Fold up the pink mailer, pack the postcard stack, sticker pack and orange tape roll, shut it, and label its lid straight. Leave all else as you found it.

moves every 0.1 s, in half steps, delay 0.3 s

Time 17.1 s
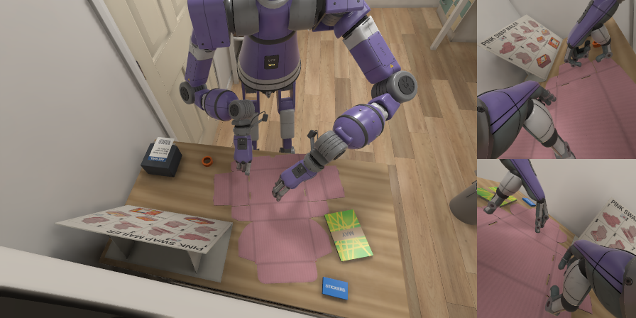C558 R491693362500599487498487401022t516521606i516573608m506544574r490540566e433663442 L523693335500600501592500538096t515512623i521394624m504394625r487393622e605639387

R521534527496486499500 L500532500
R508514511 L500534502
L503534504
R499502496 Lm499497501
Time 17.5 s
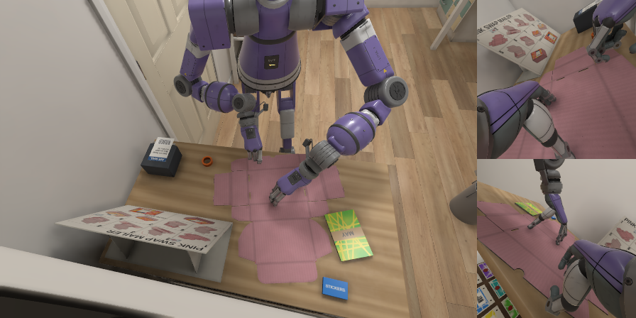C558 R499699372503598480516480403022t516521606i516573608m506544574r490540566e430661449 L522701334500600500592500538096t515512623i521394624m504395625r487393622e602641387

Lm499495502
Lt500497501
Lt500496501m498494502
Lm498493502
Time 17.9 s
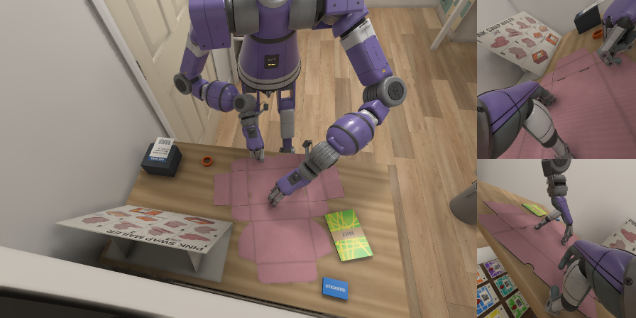C558 R500701374504598479518479404022t516521606i516573608m506544574r490540566e430660450 L521701334497600498592503539096t515515622i521394624m505397624r487393622e602642388

R499498494 Lt501495502m498492502
R499498492 Lm498491502
R499500492 Lm498491501
Lt501495502m498490501
